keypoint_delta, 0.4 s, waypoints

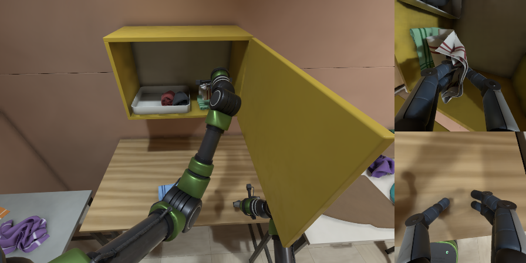R 225 757 411, 8 80 60, 99 -14 5, 39, tips 0 -29 146, 12 28 147, -12 27 147. L 74 289 690, -4 42 91, -1 -91 42, 0, tips 0 9 147, 12 -7 148, -12 -8 148. Base. Head 7 39. Camera 1575, 0 63 78, 100 0 0

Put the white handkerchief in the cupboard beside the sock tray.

R500500500496501500504499500t500500501i500500500m500501500 L495511637501512495501511494t500484493i500512494m500512494 B500500500
